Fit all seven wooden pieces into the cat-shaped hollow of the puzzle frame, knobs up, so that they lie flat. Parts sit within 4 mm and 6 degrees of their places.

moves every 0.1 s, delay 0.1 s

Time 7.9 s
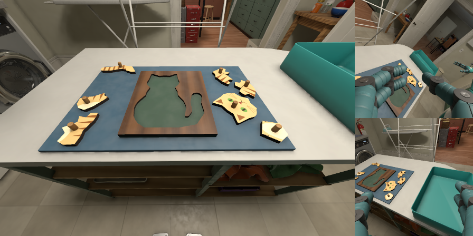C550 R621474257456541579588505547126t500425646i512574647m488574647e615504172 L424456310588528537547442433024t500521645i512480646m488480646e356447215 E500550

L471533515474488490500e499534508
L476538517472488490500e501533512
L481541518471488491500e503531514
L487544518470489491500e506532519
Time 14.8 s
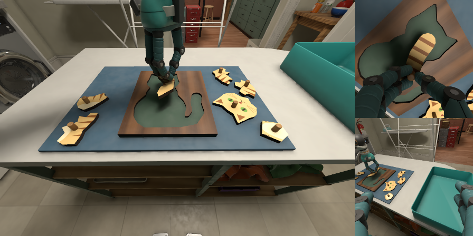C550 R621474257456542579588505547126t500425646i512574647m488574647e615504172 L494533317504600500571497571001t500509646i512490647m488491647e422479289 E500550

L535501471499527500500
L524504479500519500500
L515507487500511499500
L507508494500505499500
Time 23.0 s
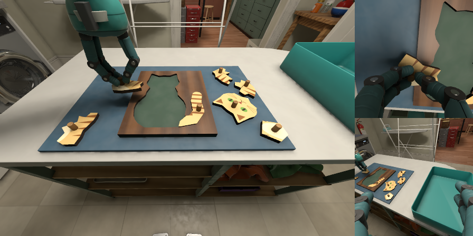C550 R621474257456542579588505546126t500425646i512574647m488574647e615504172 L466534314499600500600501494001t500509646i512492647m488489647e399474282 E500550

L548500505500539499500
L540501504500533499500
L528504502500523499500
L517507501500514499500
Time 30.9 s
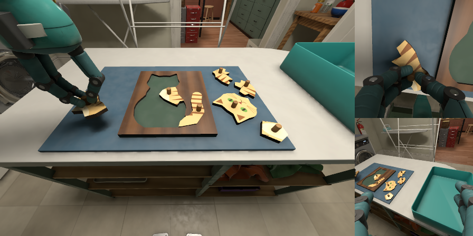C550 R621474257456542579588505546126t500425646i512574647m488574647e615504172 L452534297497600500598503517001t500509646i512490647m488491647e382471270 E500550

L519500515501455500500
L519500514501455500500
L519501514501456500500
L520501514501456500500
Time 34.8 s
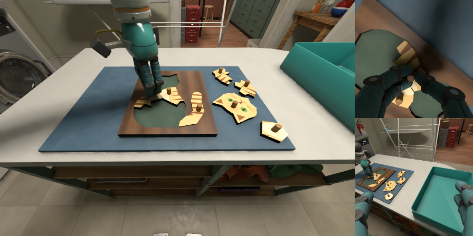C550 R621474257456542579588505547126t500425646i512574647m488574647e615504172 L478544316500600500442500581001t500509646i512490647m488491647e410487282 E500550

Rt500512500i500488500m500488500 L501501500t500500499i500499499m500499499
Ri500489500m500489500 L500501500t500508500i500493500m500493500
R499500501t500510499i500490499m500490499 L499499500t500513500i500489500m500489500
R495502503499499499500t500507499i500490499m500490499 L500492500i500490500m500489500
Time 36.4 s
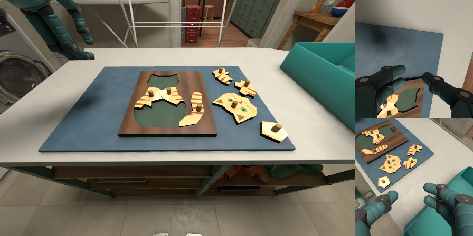C550 R585498295458579544560488579038t500468646i512523647m488523647e634485204 L442520324500590544501456590026t500522646i512479647m488479647e378469266 E500550

R463523512494491489500t500506498i500492498m500492498 L466501507512515509500
R467523511494491490500t500504500i500499500m500499500 L474500506510511507500
R471524515494491490500t500508498i500495499m500495499e490499551 L482500504506508505500
R475525518494491490500t500500501i500503501m500503501e482514553 L488500503504505503500
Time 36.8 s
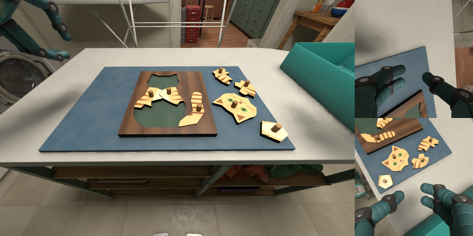C550 R570509301467590530545487588025t500477645i512519646m488519646e635473225 L428520327500581559526443578026t500522646i512479647m488479647e367464252 E500550

R476528524493490489500t500500501 L493501501503502502500
R476530530492488487500t500498501 L497500500501501501500
R476533533492488486500 L499501500
R478533535492488486500
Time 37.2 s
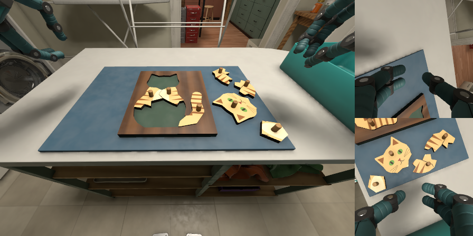C550 R559522312480597514528492596026t500478645i512521647m488521647e624481249 L425520328500579561530442575026t500522646i512479647m488479647e365463249 E500550

R481529532493489487500
R485524528494490489500
R490518521496493492500
R494511513498496495500
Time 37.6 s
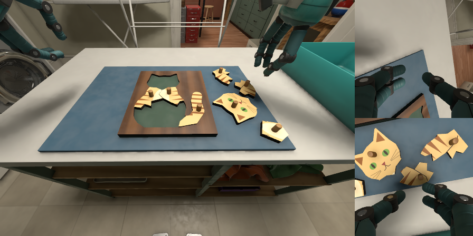C550 R551534325497600501511499599026t500478645i512521647m488521647e606485269 L425520328500579561530442575026t500522646i512479647m488479647e365463249 E500550

R497505507499498497500
R499502502500499499500
R500500500
hold
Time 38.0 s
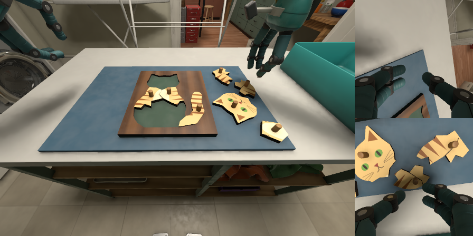C550 R550536328500600500508500600026t500478645i512521647m488521647e601485274 L425520328500579561530442575026t500522646i512479647m488479647e365463249 E500550

Rt500501500i500499500m500499500
R499503500t500505500i500495500m500495500
R498507500
R497512501501500500500t500505500i500495500m500495500
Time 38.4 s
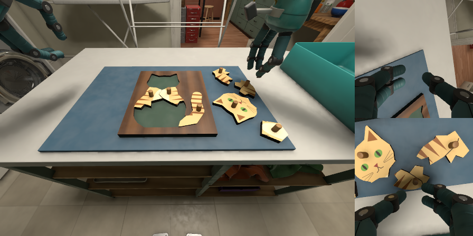C550 R550537328500600500508500600023t500479645i512520647m488520647e601485273 L425520328500579561530442575026t500522646i512479647m488479647e365463249 E500550

R497515501t500505500i500495500m500495500
R497516500t500505500i500495500m500495500
R498516500t500505500i500495500m500495500
R499514500t500505500i500495500m500495500
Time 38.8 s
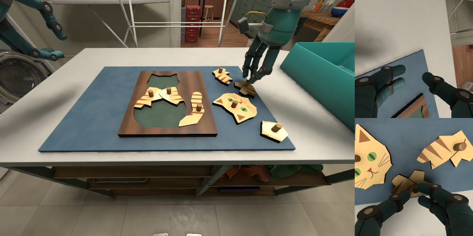C550 R549544328500600501508499600009t500487645i512513647m488513647e600488273 L425520328500579561530442575026t500522646i512479647m488479647e365463249 E500550

R500510500t500505500i500495500m500495500
R500505500t500505500i500495500m500495500
Rt500499500i500494500m500494500
Rt500503499i500498499m500498499
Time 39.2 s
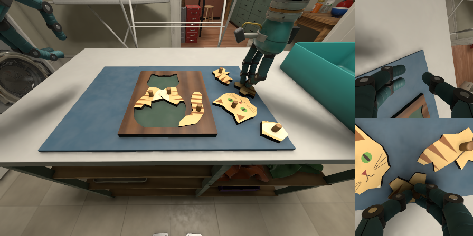C550 R549547328500600501508499600001t500490646i512508648m488509648e599490273 L425520328500579561530442575026t500522646i512479647m488479647e365463249 E500550

Rt500503498
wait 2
R500499500
R500494500
R500487500
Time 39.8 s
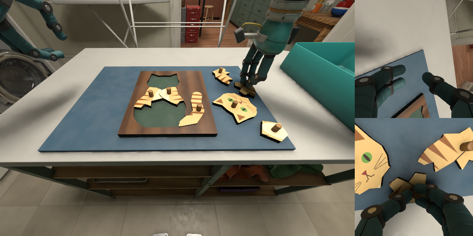C550 R549547328500600501508499600001t500490645i512509647m488509647e599490273 L425520328500579561530442575026t500522646i512479647m488479647e365463249 E500550

R497479499501503501500
R492475497500507501500e499496503
R483479493500516500500
R473487488500526500500e488499508
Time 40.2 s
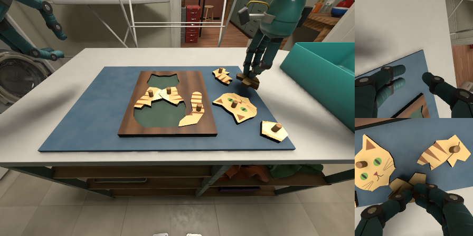C550 R546538327499600501516499599001t500490645i512509647m488509647e600487274 L425520328500579561530442575026t500522646i512479647m488479647e365463249 E500550

R464493484500535500500e484499510 L500500500
R458498482500540500500
R455502480500544500500
R452500479501547501500
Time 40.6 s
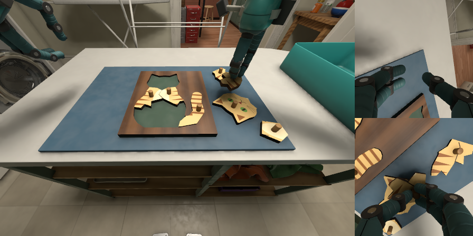C550 R532535321500600501558499581001t500490645i512509647m488509647e592489277 L425520328500579561530442575026t500522646i512479647m488479647e365463249 E500550

R452499479501547501500
R453500479501547500500
R454500480500547500500e465504509
R454500480500546501500e471487515
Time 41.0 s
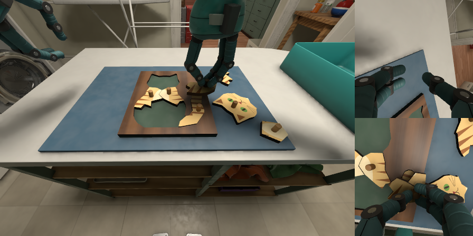C550 R512535311501600501597499524001t500490645i512509647m488509647e576496280 L425520328500579561530442575026t500522646i512479647m488479647e365463249 E500550

R454501480501546501500e473476517
R454501479500547501500e469471517
R457500481500545501500e468474514
R461501483500541500500e467490506
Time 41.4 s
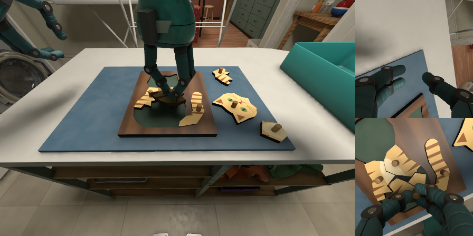C550 R491535302501600500590499456001t500490645i512509647m488509647e563488287 L425520328500579561530442575026t500522646i512479647m488479647e365463249 E500550

R470503486500531501500
R480506491500520501500
R490508496500511500500
R497507499500504500500
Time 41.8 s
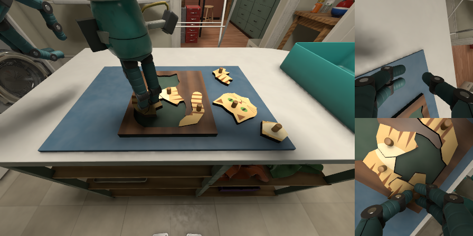C550 R477537295500600498558499419001t500490645i512509647m488509647e551486288 L425520328500579561530442575026t500522646i512479647m488479647e365463249 E500550

R500505500
hold
hold
hold
R500501498499501501500
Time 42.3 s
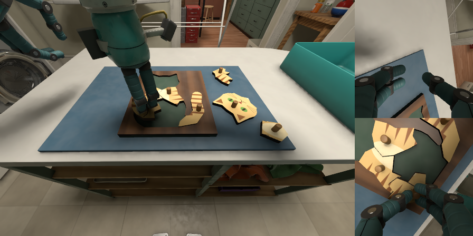C550 R476539295500600498557499418001t500490645i512509647m488509647e550488287 L425520328500579561530442575026t500522646i512479647m488479647e365463249 E500550

R500503496498501502500
R500505497498501501500
R500506499
R499504500
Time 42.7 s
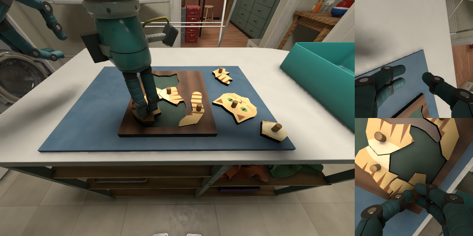C550 R476540294499600496556498417001t500490645i512509647m488509647e551489287 L425520328500579561530442575026t500522646i512479647m488479647e365463249 E500550

hold
R500500500
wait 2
R500501500500500501500
hold
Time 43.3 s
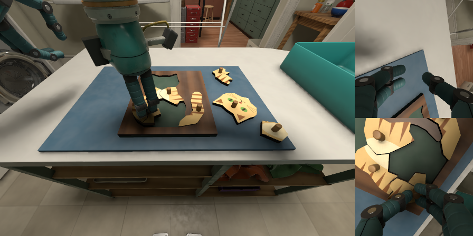C550 R476541294499600496556497417001t500490645i512509647m488509647e551489287 L425520328500579561530442575026t500522646i512479647m488479647e365463249 E500550

R500502500
R500503500
R500505500
R500505500
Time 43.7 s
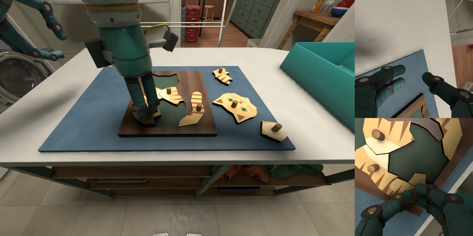C550 R476542294498600496556498417001t500490645i512509647m488509647e551490286 L425520328500579561530442575026t500522646i512479647m488479647e365463249 E500550

R500505500
R500504500
hold
R500501500
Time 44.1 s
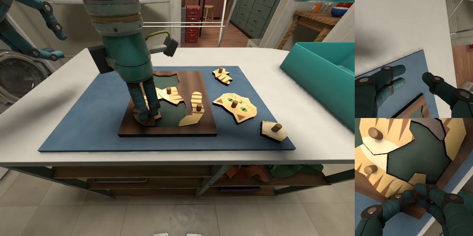C550 R476544294498600496556498417001t500490645i512509647m488509647e551491286 L425520328500579561530442575026t500522646i512479647m488479647e365463249 E500550

hold
hold
hold
R499501500500499500500t500499499i500502499m500501499
Rt500492500i500508500m500508500
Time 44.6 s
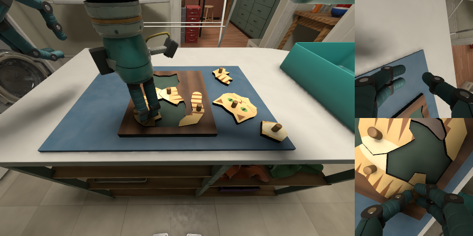C550 R476545294498600496556498417001t500490645i512509647m488509647e551491286 L425520328500579561530442575026t500522646i512479647m488479647e365463249 E500550

R500499500t500488500i500512500m500511500
R500494500m500511500
R501489500m500506500
R502485500500499500500
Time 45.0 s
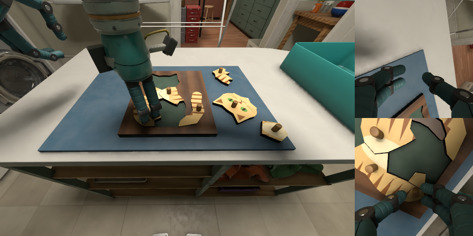C550 R476543294498600496556498417023t500479645i512519647m488520647e551491286 L425520328500579561530442575026t500522646i512479647m488479647e365463249 E500550

R506484501500496500500
R518489504500490500500
R532496507500484500500
R547499510500477500500
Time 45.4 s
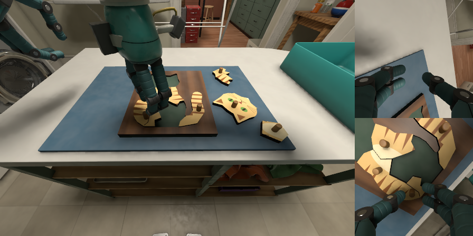C550 R482538295498600497565499424025t500478645i512521647m488521647e555487288 L425520328500579561530442575026t500522646i512479647m488479647e365463249 E500550

R558500511500471500500
R564500512501468500500
R564500512501467500500
R560500512501469499500
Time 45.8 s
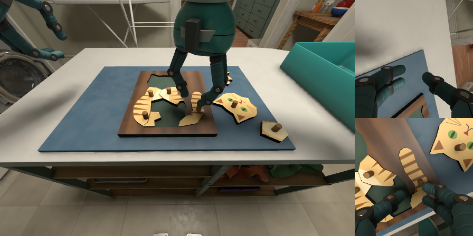C550 R507537301499600498591501459025t500478645i512521647m488521647e578483286 L425520328500579561530442575026t500522646i512479647m488479647e365463249 E500550

R555501512501471499500
R542504509500477499500
R528507506500485499500
R514508503500492499500
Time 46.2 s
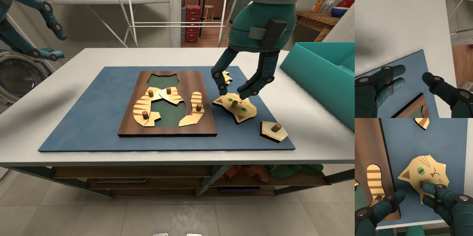C550 R527538305500600500600500494025t500478645i512521647m488521647e597477279 L425520328500579561530442575026t500522646i512479647m488479647e365463249 E500550

R505506501
hold
R500501500
hold
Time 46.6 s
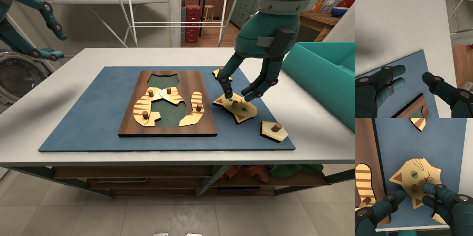C550 R531541306500600500600500501026t500478645i512521647m488521647e600477277 L425520328500579561530442575026t500522646i512479647m488479647e365463249 E500550

hold
R499506499501500497500t500505500i500495500m500495500
R498511498503500494500
R498512499503500494500i500495500m500495500
R499511500t500505500i500495500m500495500
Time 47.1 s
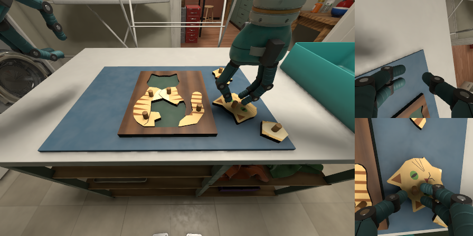C550 R531544305506600503600494501018t500482645i512517647m488517647e598479278 L425520328500579561530442575026t500522646i512479647m488479647e365463249 E500550

R500508500i500495500m500495500
R500504500t500504500i500495500m500495500
R500502500t500505500i500495500m500495500
Ri500495500m500495500
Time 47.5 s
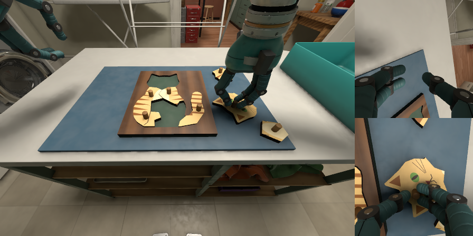C550 R531547305507600503600493501007t500487645i512512647m488512647e596480279 L425520328500579561530442575026t500522646i512479647m488479647e365463249 E500550

Rt500505500i500495500m500494500
Rt500501500i500497500m500499500
Rt500503498i500498498m500497498
Rt500503498i500498498
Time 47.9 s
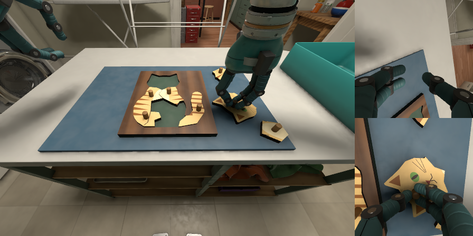C550 R531547305507600503600493501002t500489646i512508647m488509647e597480278 L425520328500579561530442575026t500522646i512479647m488479647e365463249 E500550

R500499500t500505498i500496498m500496498
R500493500i500496499
R499486500
R497479501500503499500
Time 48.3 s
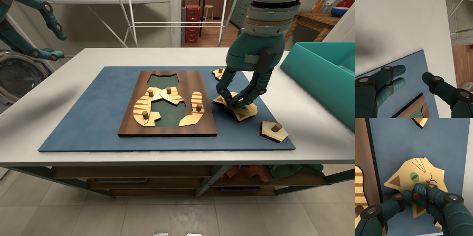C550 R531545305507600503600493501001t500490645i512508647m488508647e597480279 L425520328500579561530442575026t500522646i512479647m488479647e365463249 E500550

R495475504500508499500
R487480509500517500500
R479486515501527500500
R471493520501537500500
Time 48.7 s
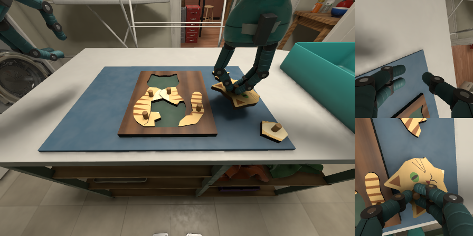C550 R527536308508600501598492482001t500490645i512508647m488508647e594476281 L425520328500579561530442575026t500522646i512479647m488479647e365463249 E500550

R466497524501544500500
R464500524501547500500
R464500525502548500500
R464500525502548500500
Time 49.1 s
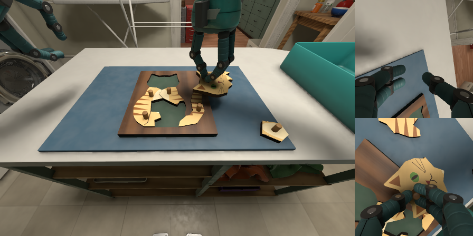C550 R512535318508600496565492425001t500490645i512508647m488508647e577479288 L425520328500579561530442575026t500522646i512479647m488479647e365463249 E500550

R464500525502549501500
R464500525502549501500
R465499525502548500500
R468499522501543500500
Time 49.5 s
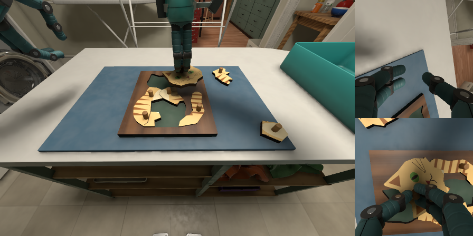C550 R495535329503600492497492400001t500490645i512508647m488508647e557479291 L425520328500579561530442575026t500522646i512479647m488479647e365463249 E500550

R473501519501537501500
R482505514502527501500
R490507509502516500500
R495508505501507500500
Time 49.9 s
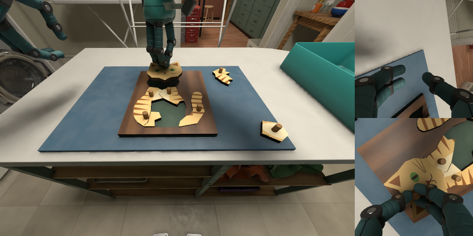C550 R485537336499600491450492414001t500490645i512508647m488508647e541476290 L425520328500579561530442575026t500522646i512479647m488479647e365463249 E500550

R498507501
R500504500
hold
hold
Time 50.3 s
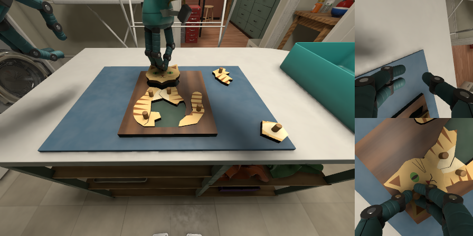C550 R484539336499600492447492415001t500490645i512508647m488508647e538477289 L425520328500579561530442575026t500522646i512479647m488479647e365463249 E500550

hold
R499502501497500501500
R499504501494501502500
R499507501495501501500
R500508500
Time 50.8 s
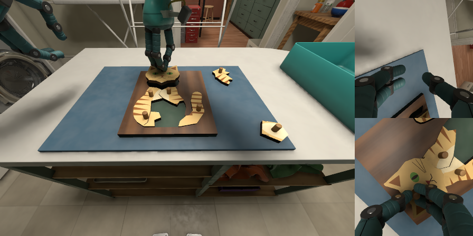C550 R483540337497599487447488416001t500490645i512508647m488508647e535476289 L425520328500579561530442575026t500522646i512479647m488479647e365463249 E500550

R500505500
R500502500
hold
R500500500
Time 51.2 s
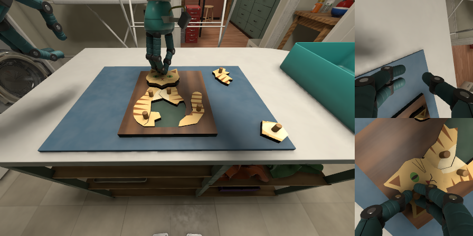C550 R483542337497599486447486417001t500490645i512508647m488508647e533476288 L425520328500579561530442575026t500522646i512479647m488479647e365463249 E500550

hold
R500501500500499501500
R500501500499499501500
R500501500499499501500
R500501500
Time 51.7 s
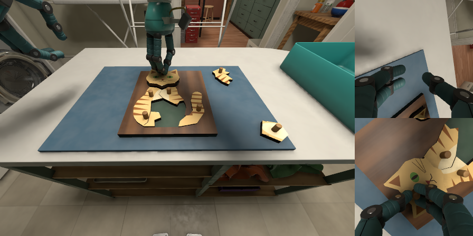C550 R483543337496599485447485416001t500490645i512508647m488508647e532477288 L425520328500579561530442575026t500522646i512479647m488479647e365463249 E500550

R501503500500500501500
R500503500
R500503500
R500504500
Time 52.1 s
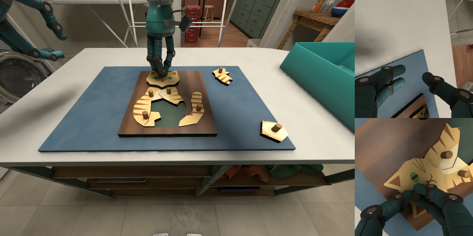C550 R483544337495599485448484416001t500490645i512508647m488508647e533477288 L425520328500579561530442575026t500522646i512479647m488479647e365463249 E500550

R500505500
R500504500
hold
hold
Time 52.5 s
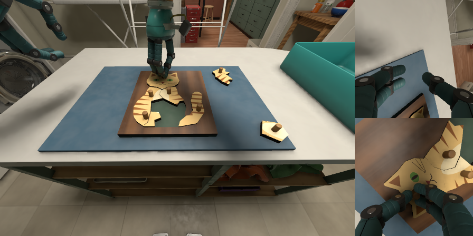C550 R483546337495599485448484416001t500490645i512508647m488508647e532478287 L425520328500579561530442575026t500522646i512479647m488479647e365463249 E500550

R500500500
hold
Rt500503499i500497499
R500501500t500500499i500501500m500500499
R500501500500499500500t500493500i500508500m500507500
Rt500489500i500512500m500512500
R500499500t500489501i500512500m500512501
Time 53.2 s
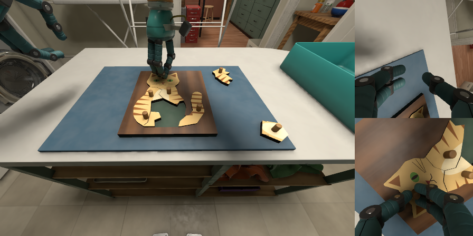C550 R483546337495599485448485416002t500489645i512509647m488509646e532478287 L425520328500579561530442575026t500522646i512479647m488479647e365463249 E500550

R500494500m500508500
R501489500t500495500i500503500m500503500
R502483501t500499500
R506482502
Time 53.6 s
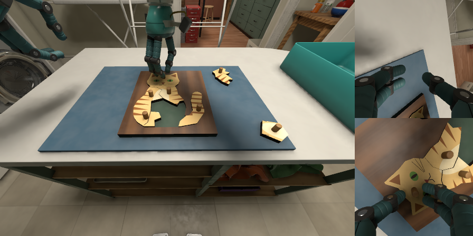C550 R483544337495599485449485415025t500478646i512521647m488521647e533477288 L425520328500579561530442575026t500522646i512479647m488479647e365463249 E500550

R516487504501500499500
R528495506502500499500e531507504
R542499509503499499500e542510503
R552500512504499499500e548508502
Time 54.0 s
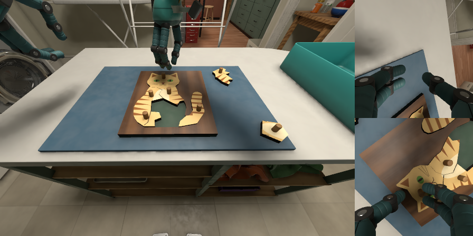C550 R489538338496599486449486415026t500478646i512521647m488521647e542477290 L425520328500579561530442575026t500522646i512479647m488479647e365463249 E500550

R557499514505499499500
R557500513505499499500
R555500513505499498500
R549502512504499498500
